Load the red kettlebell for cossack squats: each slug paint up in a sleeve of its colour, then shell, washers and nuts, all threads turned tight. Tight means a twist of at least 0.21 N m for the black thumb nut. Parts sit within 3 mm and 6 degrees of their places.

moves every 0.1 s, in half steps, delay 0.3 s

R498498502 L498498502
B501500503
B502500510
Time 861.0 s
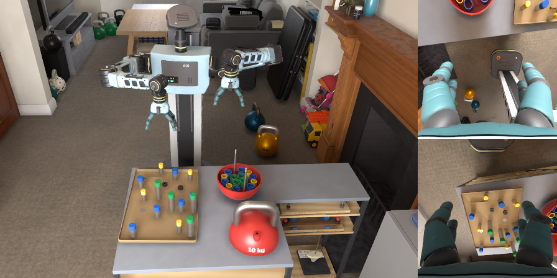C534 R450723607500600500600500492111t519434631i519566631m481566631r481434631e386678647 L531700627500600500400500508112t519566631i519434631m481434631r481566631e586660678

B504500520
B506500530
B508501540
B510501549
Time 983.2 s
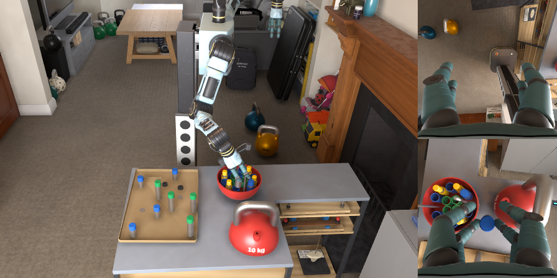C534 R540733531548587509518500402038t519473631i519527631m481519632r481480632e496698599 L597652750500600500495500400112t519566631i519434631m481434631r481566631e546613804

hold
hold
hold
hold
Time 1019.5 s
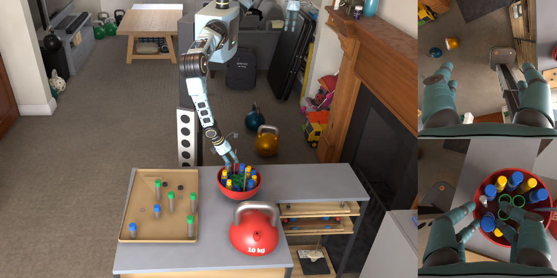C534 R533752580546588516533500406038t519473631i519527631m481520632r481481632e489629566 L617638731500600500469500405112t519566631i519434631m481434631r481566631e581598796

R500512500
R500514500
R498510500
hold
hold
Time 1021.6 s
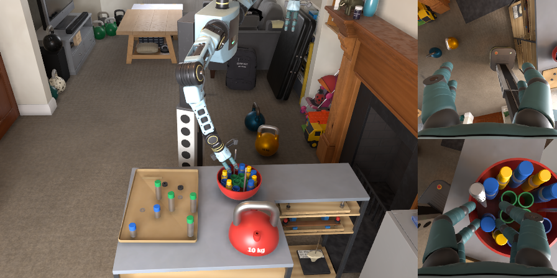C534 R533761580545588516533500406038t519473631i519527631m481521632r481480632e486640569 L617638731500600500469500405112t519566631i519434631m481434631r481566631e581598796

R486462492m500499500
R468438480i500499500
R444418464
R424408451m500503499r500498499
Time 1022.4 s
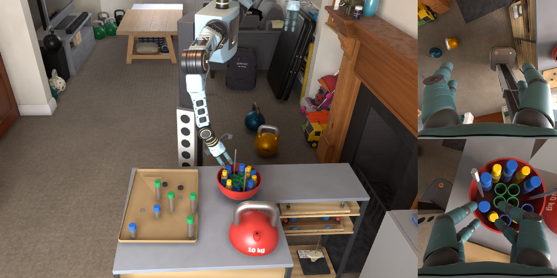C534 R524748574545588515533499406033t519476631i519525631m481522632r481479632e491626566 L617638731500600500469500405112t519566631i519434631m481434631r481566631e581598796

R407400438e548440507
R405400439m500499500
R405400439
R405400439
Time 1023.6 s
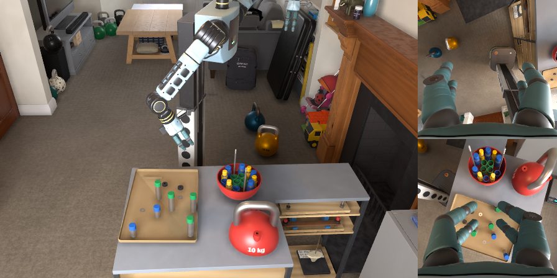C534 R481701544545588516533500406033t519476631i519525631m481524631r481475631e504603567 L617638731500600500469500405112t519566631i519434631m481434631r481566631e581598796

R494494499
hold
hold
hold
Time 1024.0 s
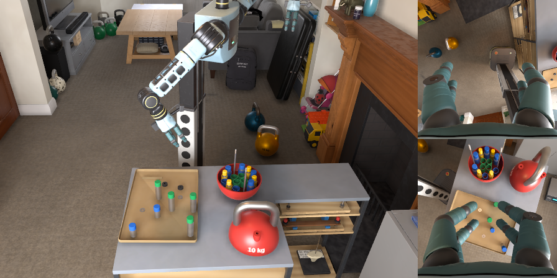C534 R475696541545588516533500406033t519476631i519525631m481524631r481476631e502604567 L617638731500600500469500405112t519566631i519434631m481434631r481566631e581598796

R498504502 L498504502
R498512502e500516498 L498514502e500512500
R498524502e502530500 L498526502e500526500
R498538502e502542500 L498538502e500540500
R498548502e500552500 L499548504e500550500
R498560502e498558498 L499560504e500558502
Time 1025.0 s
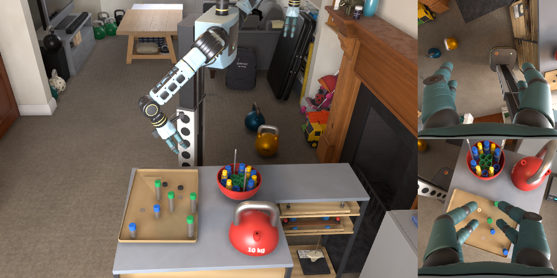C534 R475707541546588516533500406033t519476631i519525631m481524631r481476631e502614567 L617649731500600500469500405112t519566631i519434631m481434631r481566631e581608797

R498556502e500558500 L498556502e500558500
R498556502e500558500 L498558502e500558500
R498554502e500558500 L498556502e500558500
R498556502e500558500 L498556502e500558500
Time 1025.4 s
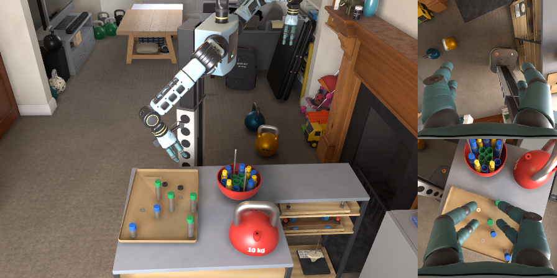C534 R475716541546588516533500406033t519476631i519525631m481524631r481476631e502622567 L617658731500600500469500405112t519566631i519434631m481434631r481566631e581616797

R498556502e500558500 L498558502e500558500
R498558502e500560500 L498558502e500558500
R498558502e500560500 L498560502e500560500
R498558502e500560500 L499558504e500560500
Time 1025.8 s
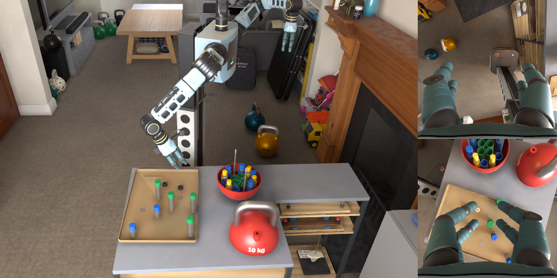C534 R475725541546588516533500406033t519476631i519525631m481524631r481476631e502631567 L617667731500600500469500405112t519566631i519434631m481434631r481566631e581625797

R498556502e500558500 L499558504e500560500
R498558502e500560500 L498558502e500558500
R498558502e500560500 L498560502e500560500
R498558502e500560500 L498558502e500560500
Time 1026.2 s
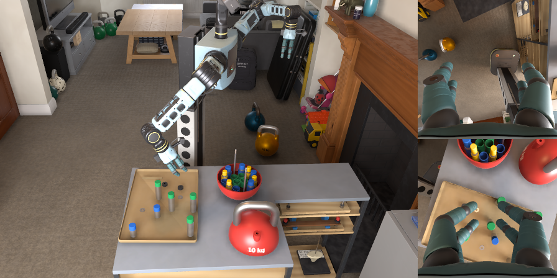C534 R475735541546588516533500406033t519476631i519525631m481524631r481476631e502641567 L617676731500600500469500405112t519566631i519434631m481434631r481566631e581634797

R500556502e500560500 L498558502e500560500
R500558502e500560500 L498558502e500560500
R498556502e500560500 L498558502e500560500
R498552502e502558500 L498552502e500556500
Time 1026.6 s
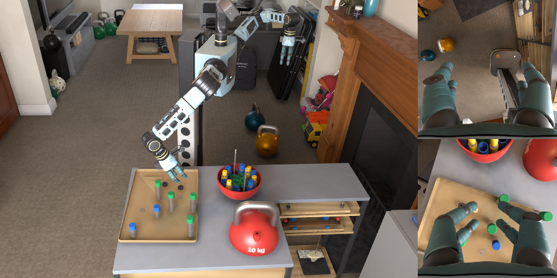C534 R475745541546588516533500406033t519476631i519525631m481524631r481476631e502653567 L617687731500600500469500405112t519566631i519434631m481434631r481566631e581646797

R498540502e504550501 L498542502e500548498
R498528502e502534502 L498528502e500534498
L498516502
hold
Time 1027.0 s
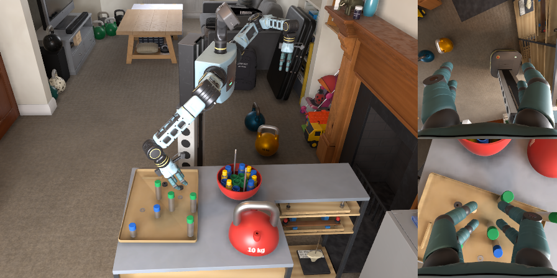C534 R475754541546588516533500406033t519476631i519525631m481524631r481476631e502662567 L617696731500600500469500405112t519566631i519434631m481434631r481566631e581655797

hold
hold
hold
R500502500 L498496502
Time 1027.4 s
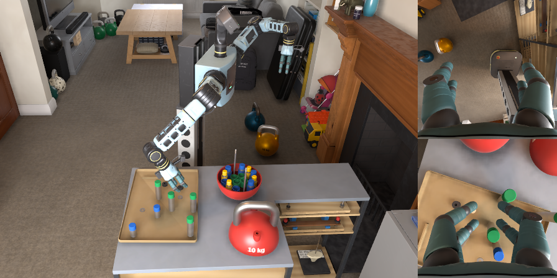C534 R475756541545588516533500406033t519476631i519525631m481524631r481476631e502664567 L617698731500600500469500405112t519566631i519434631m481434631r481566631e581658796

Re493496497 L498488502e500488500
Re489490496 L498476502e500476500
R498500502e485484495 L498466502e500464500
Re483482495 L496458503e500458500
Re483480495 L498454502e500454500
Re481478496 L498452502e500452500
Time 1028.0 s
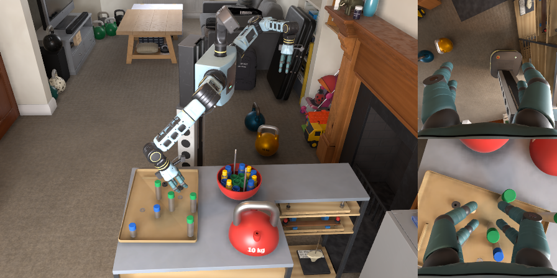C534 R475756541546588516533500406033t519476631i519525631m481524631r481476631e501663567 L617695731500600500469500405112t519566631i519434631m481434631r481566631e581655796

Re481478496 L498454502e500452500
R498498502e483482497 L498460502e500458502
Re487486498 L498468502e500468502
L498480502e500478500
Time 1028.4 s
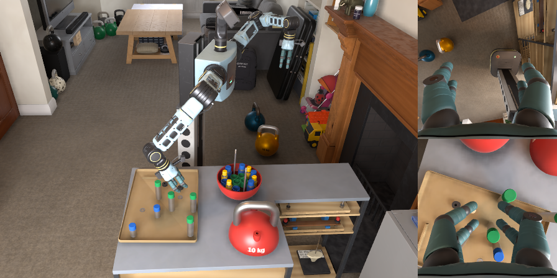C534 R475756541546588516533500406033t519476631i519525631m481524631r481476631e499660566 L617689731500600500469500405112t519566631i519434631m481434631r481566631e581649796

hold
hold
hold
hold
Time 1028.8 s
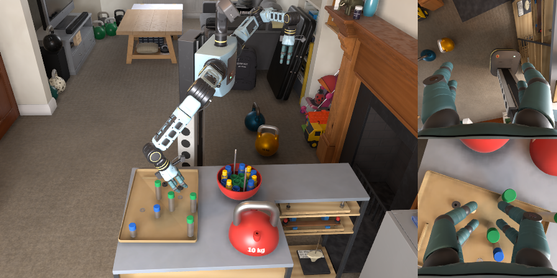C534 R475756541546588516533500406033t519476631i519525631m481524631r481476631e497657566 L617683731500600500469500405112t519566631i519434631m481434631r481566631e581643796

R491484496500506500500t500497500i500502500m500503500r500497500
R481472485500514500500
R455474466500536500500
R433484446500556500500
R414500433500570498500
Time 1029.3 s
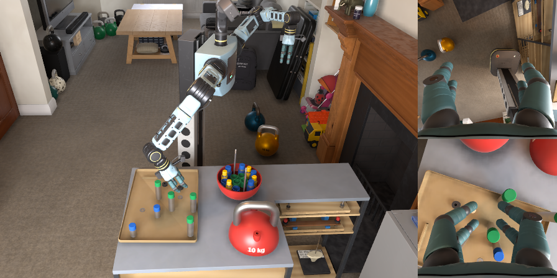C534 R475755540546588515532500405034t519475631i519526631m481525631r481475631e497657566 L617683731500600500469500405112t519566631i519434631m481434631r481566631e581643796

R409514428500574498500 L496498503
R419536438500564498500
R438556453498550500500
R462568473498532500500
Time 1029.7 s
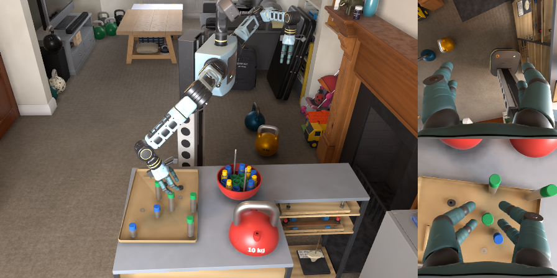C534 R467752533548588504508500400037t519473631i519527631m481527631r481473631e492661566 L617683731500600500469500405112t519566631i519434631m481434631r481566631e581643796

R481566485
R493548495
R498526498498504500500
hold
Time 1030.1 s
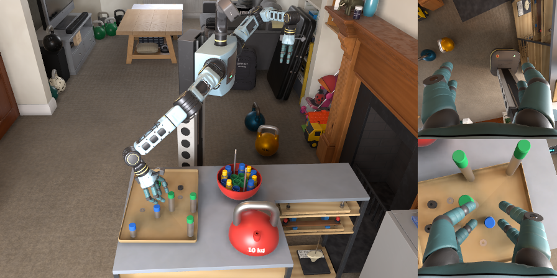C534 R455761524548587490477501403037t519473631i519527631m481527631r481473631e481676569 L617683731500600500469500405112t519566631i519434631m481434631r481566631e581643796

hold
hold
R494512503
R493526505
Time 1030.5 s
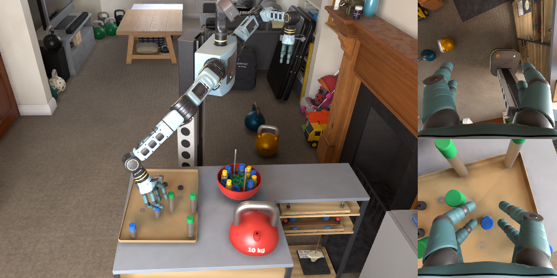C534 R455766523547587488475501403037t519473631i519527631m481527631r481473631e480678570 L617683731500600500469500405112t519566631i519434631m481434631r481566631e581643796

R493536505
R497536505
R498524502
R500512502
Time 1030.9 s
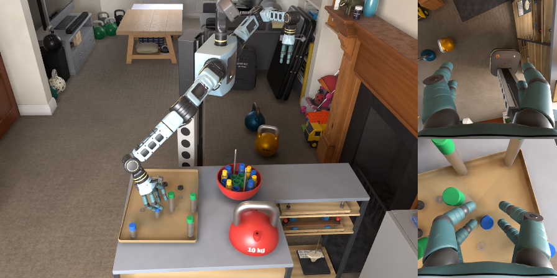C534 R454769523547587488475501403037t519473631i519527631m481527631r481473631e478681572 L617683731500600500469500405112t519566631i519434631m481434631r481566631e581643796

hold
hold
hold
Rm500491500r500509500
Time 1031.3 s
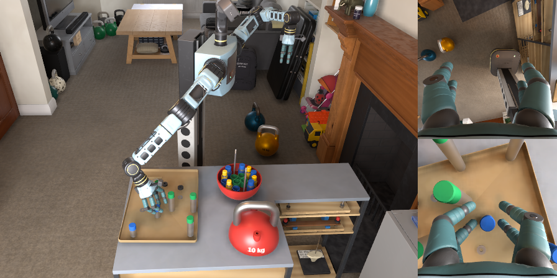C534 R454772524547587488475500403037t519473631i519527631m481527631r481473631e477684573 L617683731500600500469500405112t519566631i519434631m481434631r481566631e581643796

hold
hold
hold
Rm500495499r500505500
Rm500493498r500507499
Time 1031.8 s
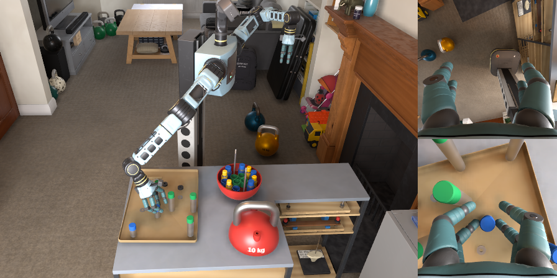C534 R454772524547587488475500403037t519473631i519527631m481521631r481479631e477684573 L617683731500600500469500405112t519566631i519434631m481434631r481566631e581643796

Rm500491498r500509498
Rm500489497r500510497
Rm500487496r500511496
Rm500485495r500512496
hold
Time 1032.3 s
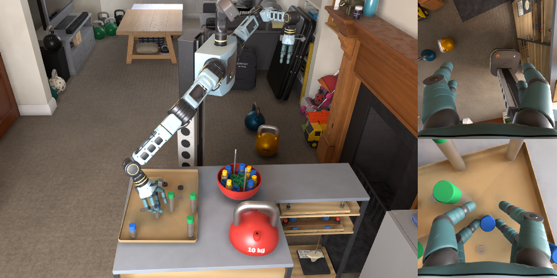C534 R454772524547587488475500403037t519473631i519527631m481520632r481480632e477684573 L617683731500600500469500405112t519566631i519434631m481434631r481566631e581643796

hold
R500476502
R500452502
R502426502500498500500
R508410500500494500500m500498499r500502499
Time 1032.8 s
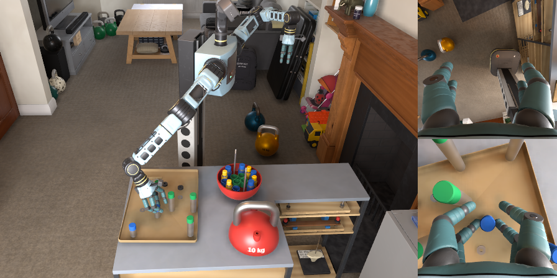C534 R454772524547587488475500403037t519473631i519527631m481520632r481481632e477684573 L617683731500600500469500405112t519566631i519434631m481434631r481566631e581643796

R532408498500484500500m500497499r500503499
R560414495500472500500m500496499r500505498
R592434491500458500500m500494498r500506497
R618458488500446500500m500499500r500501500
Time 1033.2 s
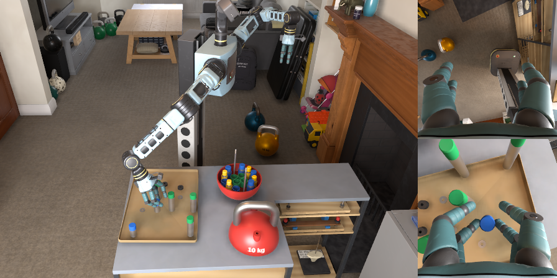C534 R455762523547587489476500403037t519473631i519527631m481520632r481480632e481676570 L617683731500600500469500405112t519566631i519434631m481434631r481566631e581643796

R634472487500436500500m500501500r500499501
R642478487500432500500r500497501
R642476495502430500500m500502501
R640476508502426500500
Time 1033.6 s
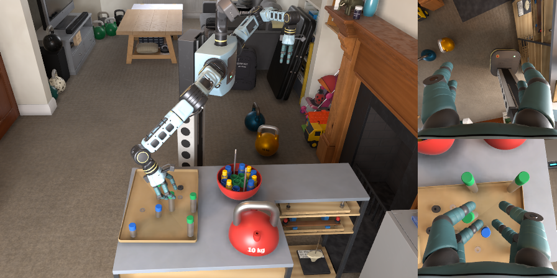C534 R469752522548588499498500400037t519473631i519527631m481516630r481484630e490665566 L617683731500600500469500405112t519566631i519434631m481434631r481566631e581643796

R636474529502424500500
R629474549500420498500
R616474574500420498500
R602474595500422498500e584432523
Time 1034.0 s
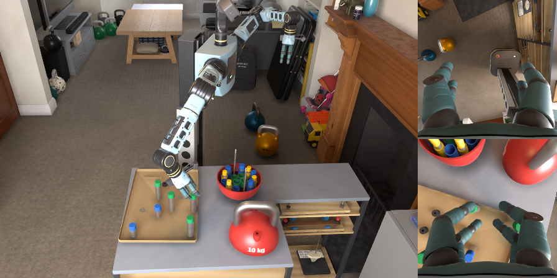C534 R492749522545588518536500407037t519473631i519527631m481518631r481482631e498657566 L617683731500600500469500405112t519566631i519434631m481434631r481566631e581643796

R586476612500426500500e593430531
R575478624502430500500e591432540
R566478630502430500500e582432547
R560482631502432500500e569436552
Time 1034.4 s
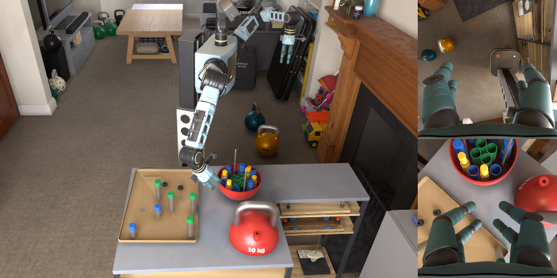C534 R512744536532588536575500434038t519473631i519527631m481518631r481482631e513644569 L617683731500600500469500405112t519566631i519434631m481434631r481566631e581643796

R554494624502436500500e549446546
R547510609502444500500
R535534575502460500500
R518550541
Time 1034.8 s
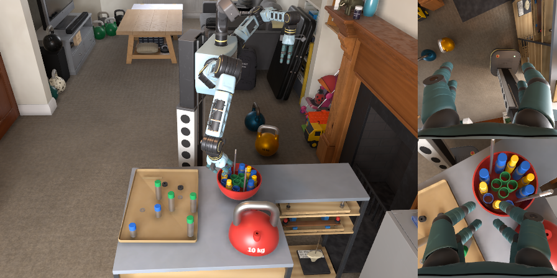C534 R522742556516588545594500465038t519473631i519527631m481518631r481482631e525633577 L617683731500600500469500405112t519566631i519434631m481434631r481566631e581643796

R507546515
R501532504
hold
R498506502
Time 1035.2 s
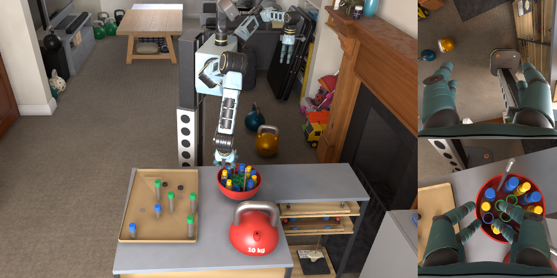C534 R526748566508587548598500482038t519473631i519527631m481518631r481482631e528634577 L617683731500600500469500405112t519566631i519434631m481434631r481566631e581643797

R498502502
hold
hold
hold
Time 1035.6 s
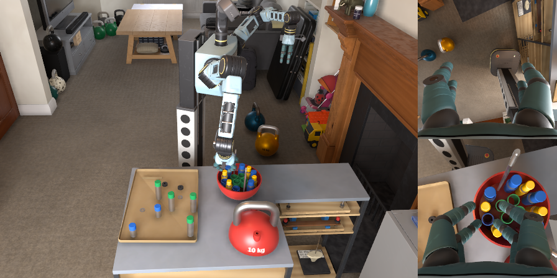C534 R526750566508587548598500482038t519473631i519527631m481518631r481482631e527635576 L617683731500600500469500405112t519566631i519434631m481434631r481566631e581643797

R496472501m500509500r500491500
R492446500498506500500
R472428493496524501500
R446426484492546501500
R422442474489568504500
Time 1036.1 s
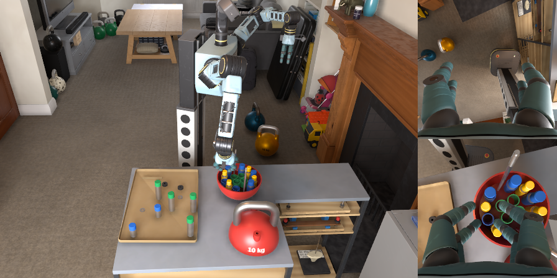C534 R526747565509588548598500482038t519473631i519527631m481523632r481476631e527633578 L617683731500600500469500405112t519566631i519434631m481434631r481566631e581643797

R404458467485582507500
R395472463486590511500e462482505
R395478461486590513500e470490502
R408482465488580512500
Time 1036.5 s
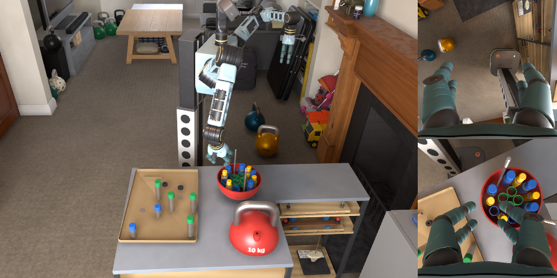C534 R516737562521590538588500453038t519473631i519527631m481527632r481473631e521625582 L617683731500600500469500405112t519566631i519434631m481434631r481566631e581643797

R425484471492564510500
R452490483495542507500
R474494493
R489498498498508502500
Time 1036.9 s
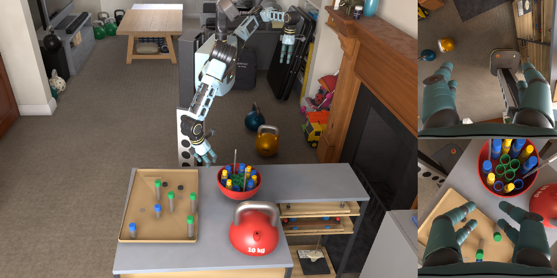C534 R501734555528594520558500418038t519473631i519527631m481527632r481473631e517624582 L617683731500600500469500405112t519566631i519434631m481434631r481566631e581643796

hold
hold
hold
R498500498498502500500
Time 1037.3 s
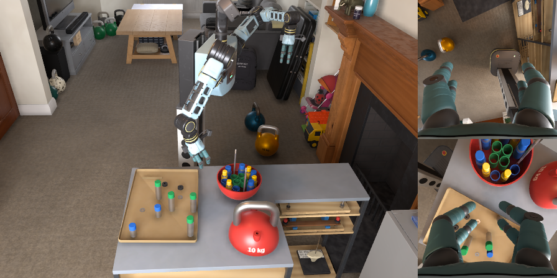C534 R498733554529594516550500413038t519473631i519527631m481527632r481473631e516624582 L617683731500600500469500405112t519566631i519434631m481434631r481566631e581643796

R497502482494512503500
R493506454485530505500e480496502
R486508415473556507500e462492503
R475506379463586509500e440488505
R457498347454618507500e426490506
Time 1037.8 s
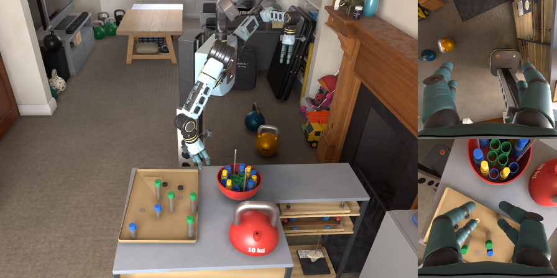C534 R498734552528595514547499412038t519473631i519527631m481527632r481473631e516624582 L617683731500600500469500405112t519566631i519434631m481434631r481566631e581643797

R435488331451648499500e412494509
R409478334449676489500e400502509
R382472353449698477500e392510510
R359474389451716467500e390520511
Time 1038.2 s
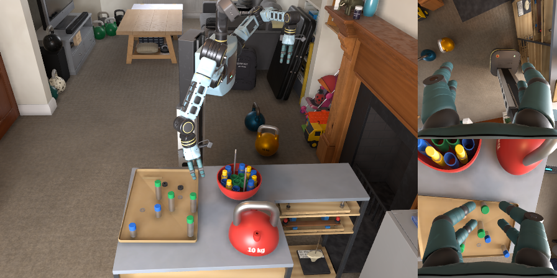C534 R493735532523596483502482402038t519473631i519527631m481527631r481473631e509623582 L617683731500600500469500405112t519566631i519434631m481434631r481566631e581643797

R343484436455726458500e392532508
R342496483460732453500e398542507
R359512527465726454500e407548503
R388526564474712458500e427550500
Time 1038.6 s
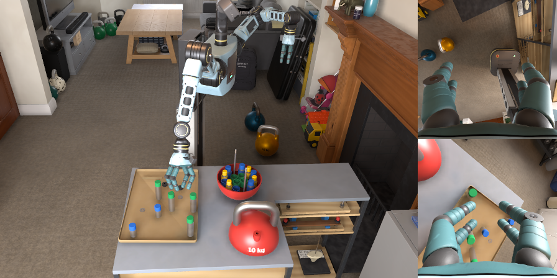C534 R471731507487584447408470474038t519473631i519527631m481527631r481473631e490625583 L617683731500600500469500405112t519566631i519434631m481434631r481566631e581643797

R424532584481686467500e448548494
R460532587489654476500e464540493
R484526574497616482500e475532495
R496516554500576490500e485522495
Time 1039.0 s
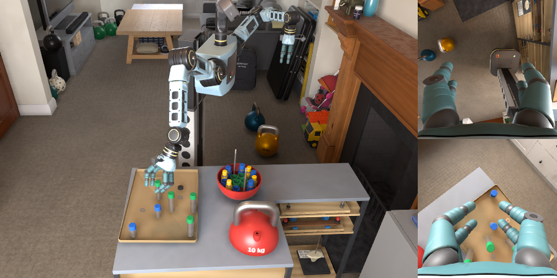C534 R452733512456583466431493572038t519473631i519527631m481527631r481473631e479631583 L617683731500600500469500405112t519566631i519434631m481434631r481566631e581643796

R500508531501542496500e491514498
R501502514
hold
hold
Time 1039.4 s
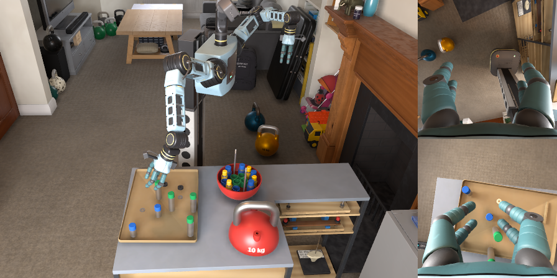C534 R448737523452587493486500599038t519473631i519527631m481527631r481473631e474636583 L617683731500600500469500405112t519566631i519434631m481434631r481566631e581643796

hold
R498502502500494500500
R498510502500486500500
R498546500500474500500
R500584498500464498500
